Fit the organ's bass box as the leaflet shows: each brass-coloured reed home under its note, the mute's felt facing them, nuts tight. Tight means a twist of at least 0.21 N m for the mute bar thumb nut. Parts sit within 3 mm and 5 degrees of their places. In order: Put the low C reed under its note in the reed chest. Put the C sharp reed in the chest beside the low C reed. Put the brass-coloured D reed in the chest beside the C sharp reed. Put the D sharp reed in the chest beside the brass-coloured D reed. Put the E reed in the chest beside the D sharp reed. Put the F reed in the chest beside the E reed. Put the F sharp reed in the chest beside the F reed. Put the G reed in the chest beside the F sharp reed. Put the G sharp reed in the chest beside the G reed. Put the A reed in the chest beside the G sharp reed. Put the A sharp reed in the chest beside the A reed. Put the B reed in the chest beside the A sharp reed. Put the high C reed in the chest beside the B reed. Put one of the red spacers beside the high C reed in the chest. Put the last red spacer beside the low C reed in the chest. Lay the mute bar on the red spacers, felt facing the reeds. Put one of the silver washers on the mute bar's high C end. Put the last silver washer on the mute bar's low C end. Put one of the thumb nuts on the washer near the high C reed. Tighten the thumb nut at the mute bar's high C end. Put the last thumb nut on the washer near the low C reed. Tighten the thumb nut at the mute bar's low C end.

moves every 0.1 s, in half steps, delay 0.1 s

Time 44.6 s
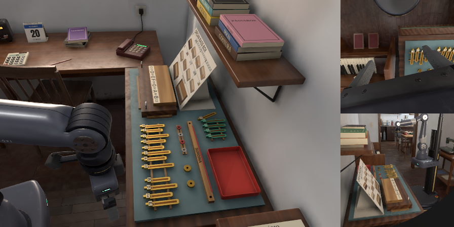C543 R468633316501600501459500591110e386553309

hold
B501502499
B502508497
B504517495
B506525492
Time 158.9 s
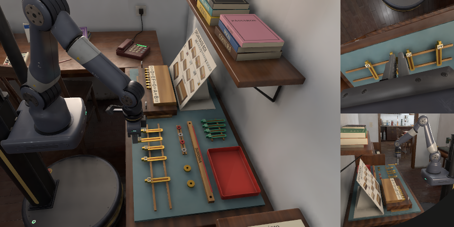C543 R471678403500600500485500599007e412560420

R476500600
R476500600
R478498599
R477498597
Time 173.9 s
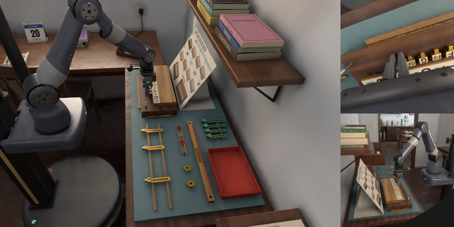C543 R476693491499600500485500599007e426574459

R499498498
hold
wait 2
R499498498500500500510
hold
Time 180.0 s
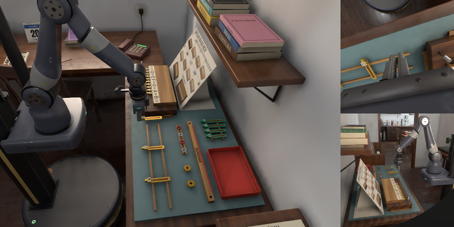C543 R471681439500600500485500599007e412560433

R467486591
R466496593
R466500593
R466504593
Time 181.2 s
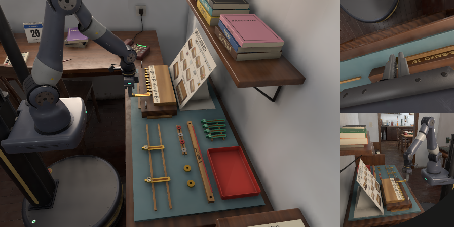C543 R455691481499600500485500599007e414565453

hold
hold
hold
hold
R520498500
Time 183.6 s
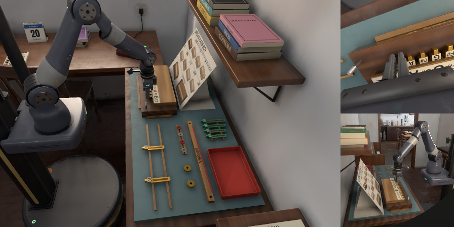C543 R477692484499600499485500599007e427573456

hold
hold
R499490498
R499470498501502497500
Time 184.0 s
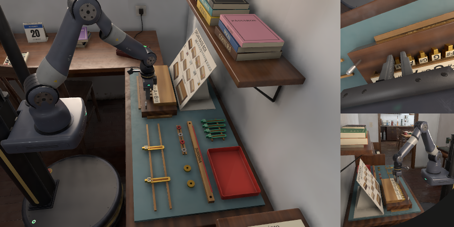C543 R477692484499600499485501599017e427573456

R494450492
R485436471
R485442445500500500505
R493466418
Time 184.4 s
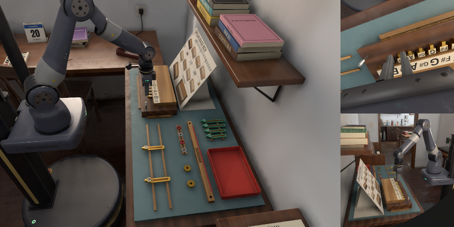C543 R476681481501600500486500599017e419566449

R500486400
R504496394
R505498397
R506500395
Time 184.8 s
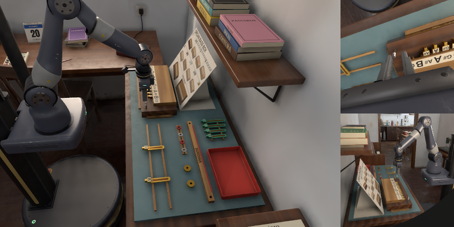C543 R476678459500600500486500599022e416563439

R505500397500498500500
R505500397
R507500396
R506500395
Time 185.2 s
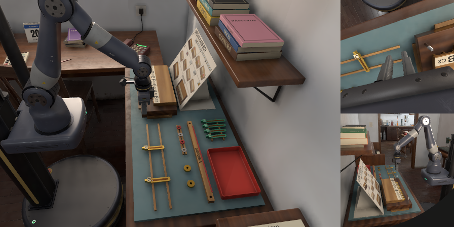C543 R478679436500600501485499599022e416562430

R506500395
R507500396
R506498395
R506498399
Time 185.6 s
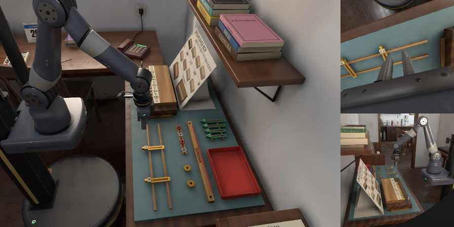C543 R479679413501600500485500599022e418563421

R508500398
R507504396
R506506399
R505510397
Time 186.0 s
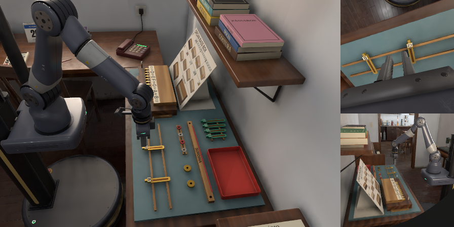C543 R481679390501600500485500599022e421566411

R505518402500500500510
R507530410
R505540430
R503540462498500501500
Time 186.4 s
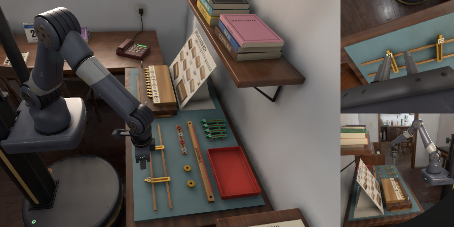C543 R483684369500600501485499599032e426573400

R500532485
hold
R498502501
hold
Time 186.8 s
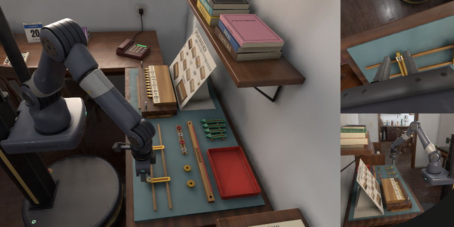C543 R483690366500600500485500599032e429575398

hold
R500516500500500500485
R499532498
R497538499
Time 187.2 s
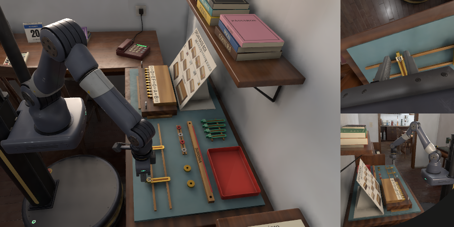C543 R483692366500600500485500599023e430577397

R498536501
R500528500
R502516499
R503508501
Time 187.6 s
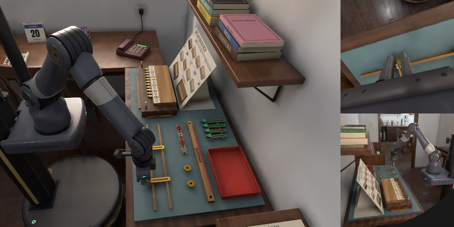C543 R483700366500600500485500599017e433580395

R505504502
hold
hold
hold
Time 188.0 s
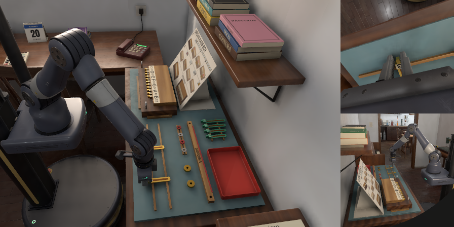C543 R484701366500600500485500599017e434581395

R498498501500500500483
hold
hold
hold
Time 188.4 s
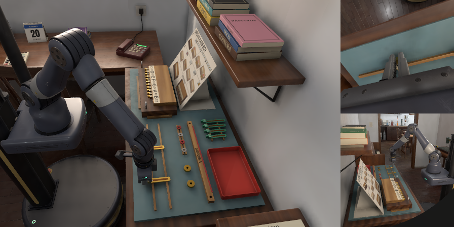C543 R484700366500600500485500599007e434581395

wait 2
R498476501
R497450503
R496426515
R492418532
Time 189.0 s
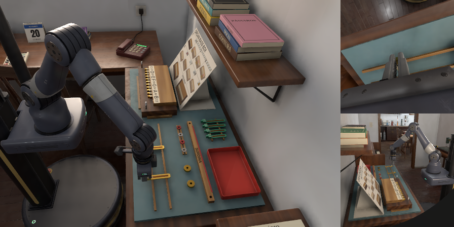C543 R483691367500600500485500599007e429576398

R487424556
R481442576
R476466591
R475484598
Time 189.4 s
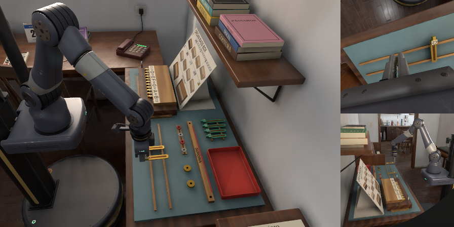C543 R480678383500600500485500599007e420566409

R476496600
R476498600
R475498598
R475500598
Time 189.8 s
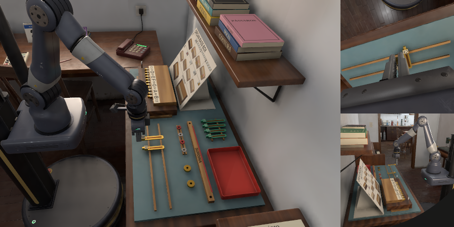C543 R474678405500600500485500599007e415562419

R474500601
R476498600
R476498600499500498500
R476500600
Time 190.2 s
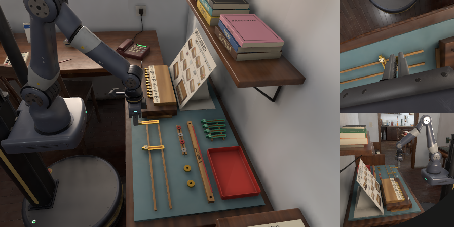C543 R469678428500600499485501599007e410559428

R477500597
R476500600
R476498600
R478498599
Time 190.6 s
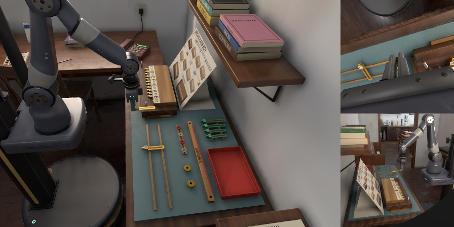C543 R463678450500600499485501599007e407558436

R479500597
R478504590
R482514573
R487526556
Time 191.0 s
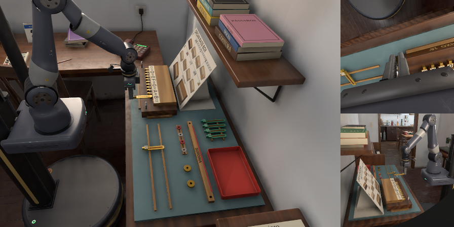C543 R458679469500600499485501599007e407559443

R494540535
R497548519502502499500
R497548508
R498538501
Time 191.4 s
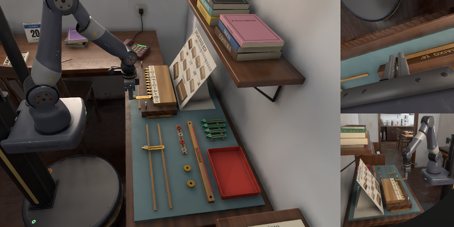C543 R457689475500600500486500599007e414563449

R499520498
R499506498
hold
hold
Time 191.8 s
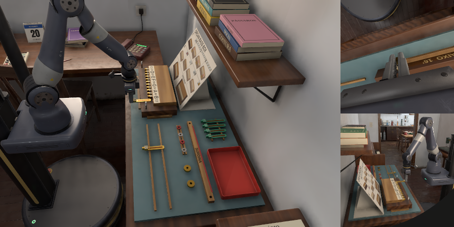C543 R457692475500600500486500599007e416565450

R520498502
R539498505
R548500505
R550500504
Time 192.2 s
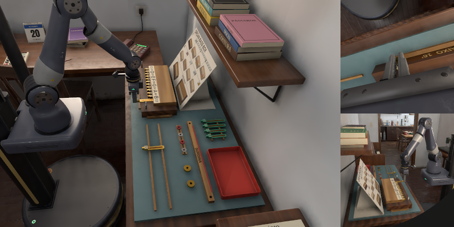C543 R464692476500600500486500599007e419567451

R551498506
R548498505
R542500506
R535500505
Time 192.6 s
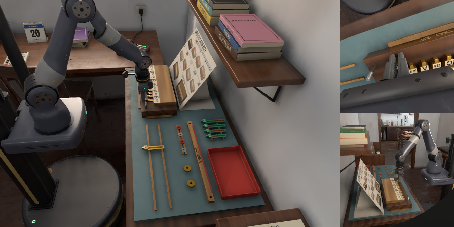C543 R476693478500600500486500599007e425570452

R522498501
R515500500
R509500500
hold
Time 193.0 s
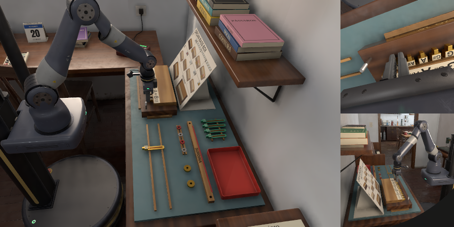C543 R478693478500600500486500599007e427572453

hold
R499500498
hold
hold
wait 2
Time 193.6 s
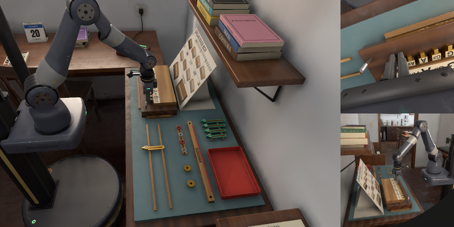C543 R478693478500600500486500599007e427572452

hold
hold
hold
R499498498500500500510
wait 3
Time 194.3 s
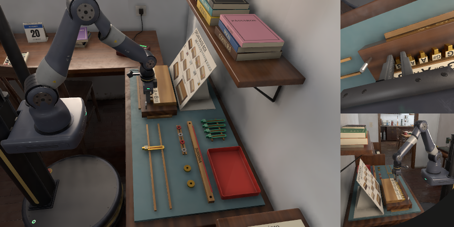C543 R478692478500600500486500599017e427572452

R499494498
R497474499
R496452495
R487438480
R481438456500500500505
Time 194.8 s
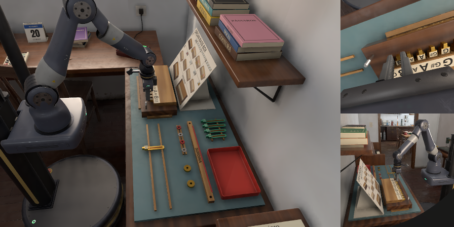C543 R478685477500600500486500599017e421567449

R485460426
R495488404
R500498395
R499500393500498500500
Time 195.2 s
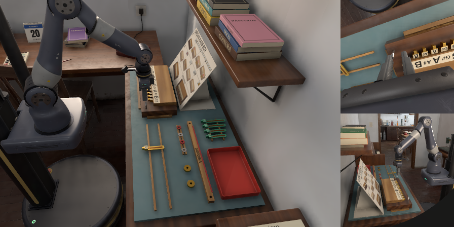C543 R475679460500600500486500599022e416563439

R500500395
R501500393
R501500393
R502502394498500501500
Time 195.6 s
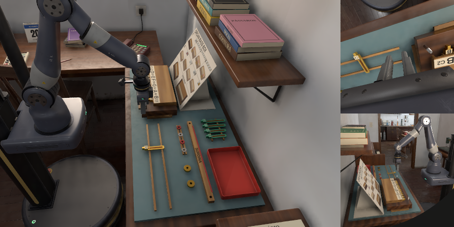C543 R476679437500600501485499599022e415561430

R500508395
R500516400500500500510
R502528405
R502538420
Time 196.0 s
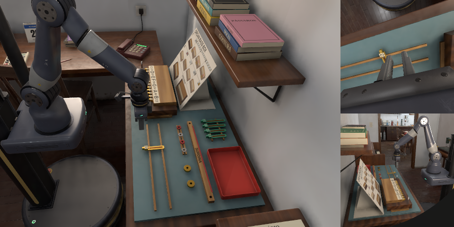C543 R476681414500600501485499599022e418563421

R500542450
R499536478
R500518496
R499506498
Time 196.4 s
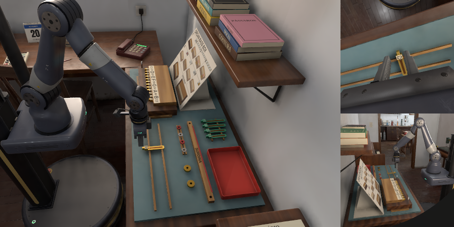C543 R477689405500600501485499599032e424567417

hold
hold
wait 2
R498516501500500500485
R498532501
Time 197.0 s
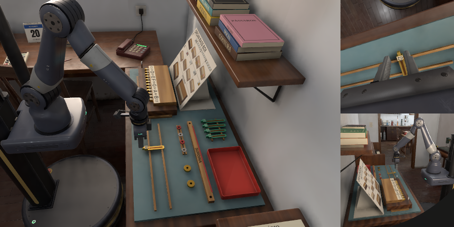C543 R476692405500600500485500599026e425567417

R498540501
R498540501
R501528502
R503516501
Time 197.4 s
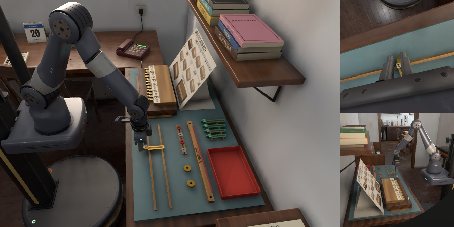C543 R477699405500600500485500599017e430571416

R504508500
R504504500
hold
hold
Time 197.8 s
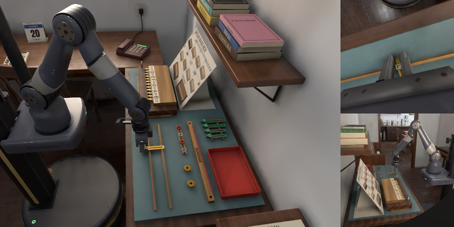C543 R478701405500600500485500599017e432572415

R500498500500500500483
hold
hold
hold
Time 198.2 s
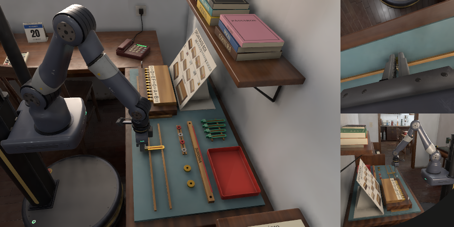C543 R478700405500600500485500599007e432572416

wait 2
R497476499
R496452502
R495428513
R491416530
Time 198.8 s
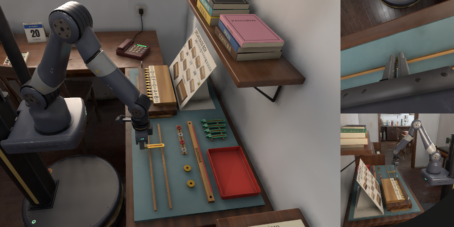C543 R477694406500600500485500599007e425567418

R485424555
R478442575
R473468588
R471486598500500500500
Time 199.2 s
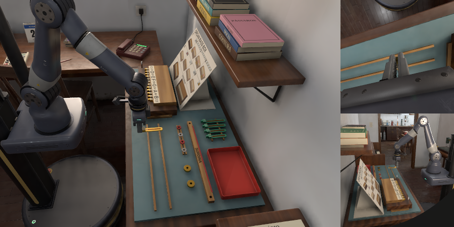C543 R474679419500600500485500599007e413560426

R471496598
R472498597
R471500600
R471500600
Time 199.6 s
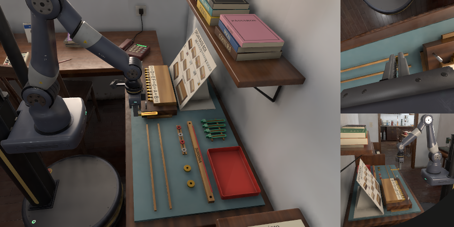C543 R467678441500600499485501599007e408559434

R472500597
R473502593
R479512577
R485526557
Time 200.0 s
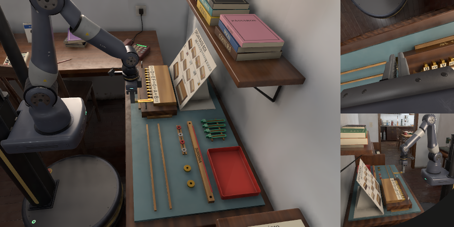C543 R461678462500600499485501599007e407559441

R490542533
R495552513
R499548503
R499538498
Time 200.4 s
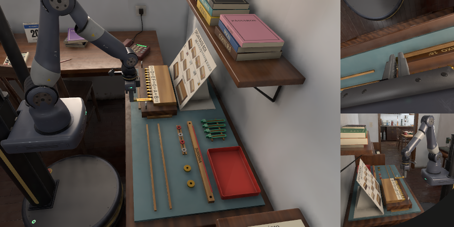C543 R459688469500600500485500599007e414563446

R499522498
hold
hold
hold
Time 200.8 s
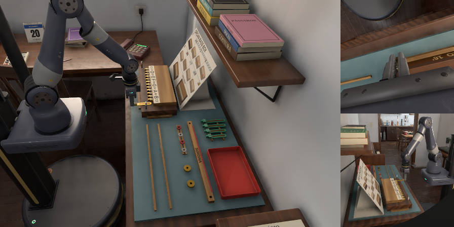C543 R459692469500600500485500599007e416564447

R518498501
R537500504500502500500
R546500506
R548500505
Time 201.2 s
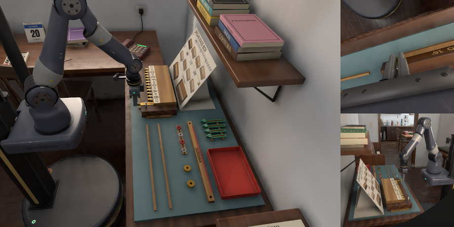C543 R466692470500600500486500599007e420566448

R551500506
R548500505
R539500505
R530500504
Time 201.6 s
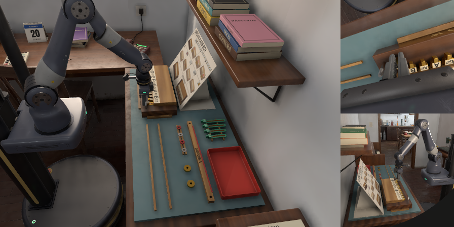C543 R476692471500600500485500599007e426570449

R522500501
R515500500
R509500500
hold
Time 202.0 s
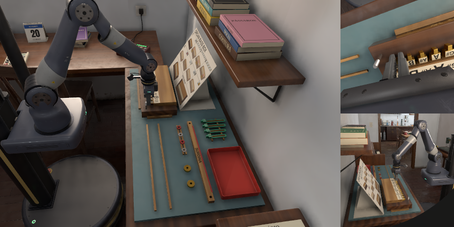C543 R479692472499600500486500599007e428571449

hold
R499498498
hold
R499498498500500500500
hold
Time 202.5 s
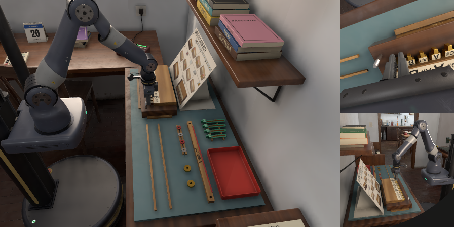C543 R479692472499600500485500599007e428571449

R500500500500500500510
hold
hold
R499498498
R501490497
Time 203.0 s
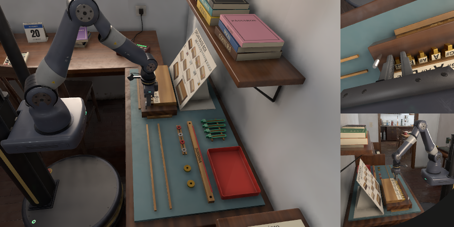C543 R479693472499600500485500599017e428571449

R504468498499500498500
R510446493
R524432481
R543438464502500499505
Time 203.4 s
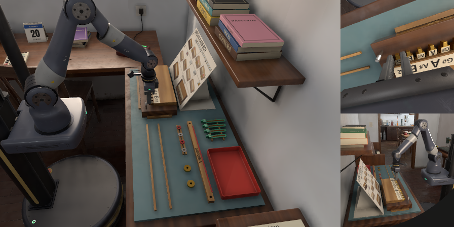C543 R481685471500600500486500599017e424568446

R563468444
R575494432
R581500430
R583502429
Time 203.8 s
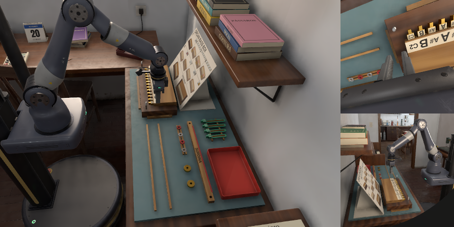C543 R496678458500600501485499599022e431571440

R579508431
R574520435499500498517
R563540444
R545554459
